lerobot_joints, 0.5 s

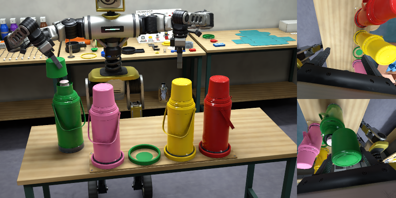R joints 74 65 -49 100 -63 110 111, 377 -277 422, -19 44 -88, -92 -39 0, 80. L joints 106 59 -88 101 -79 103 -60, 429 290 409, 0 0 -100, 97 -23 0, 97. Torso joints 468. Base. Camera 2056 -86 973, -90 13 -41, 14 99 -1
{"right_j1.pos": 74.1, "right_j2.pos": 65.3, "right_j3.pos": -49.2, "right_j4.pos": 99.9, "right_j5.pos": -62.5, "right_j6.pos": 109.5, "right_j7.pos": 111.0, "right_grip.pos": 73, "left_j1.pos": 105.6, "left_j2.pos": 59.2, "left_j3.pos": -88.1, "left_j4.pos": 101.3, "left_j5.pos": -79.1, "left_j6.pos": 103.4, "left_j7.pos": -59.5, "left_grip.pos": 88, "t1.pos": 468.1, "forward.pos": 0.0, "left.pos": 0.0, "turn_left.pos": 0.0}

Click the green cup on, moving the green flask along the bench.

{"right_j1.pos": 75.5, "right_j2.pos": 57.9, "right_j3.pos": -51.4, "right_j4.pos": 95.1, "right_j5.pos": -67.9, "right_j6.pos": 105.3, "right_j7.pos": 117.7, "right_grip.pos": 67, "left_j1.pos": 105.6, "left_j2.pos": 59.2, "left_j3.pos": -88.1, "left_j4.pos": 101.4, "left_j5.pos": -79.0, "left_j6.pos": 103.4, "left_j7.pos": -59.5, "left_grip.pos": 88, "t1.pos": 468.1, "forward.pos": 0.0, "left.pos": 0.0, "turn_left.pos": 0.0}
